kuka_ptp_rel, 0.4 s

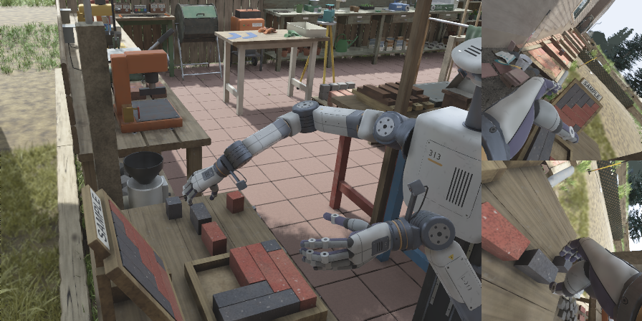R joints 25 79 -37 94 41 -55 28, 519 -600 114, -8 -40 -91, 98 -17 0, 62, tips 15 8 124, 21 86 125, 4 85 125, -12 86 121, -27 89 109. L joints 34 15 -31 127 11 -67 109, 561 -4 378, 43 -89 -16, -90 -44 3, 96, tips 15 12 123, 21 -106 124, 4 -106 125, -13 -107 122, -28 -104 102. Torso joints 780. Base. Camera 1086 492 887, -49 -74 -45, -84 54 4

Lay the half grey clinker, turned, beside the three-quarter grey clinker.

R: PTP_REL {A1 -0.54, A2 0.00, A3 -0.20, A4 -0.51, A5 -0.29, A6 1.09, A7 0.33}
R: GRIP(62.2)
L: PTP_REL {A1 0.03, A2 -0.06, A3 -0.05, A4 -0.01, A5 -0.07, A6 -0.04, A7 0.00}
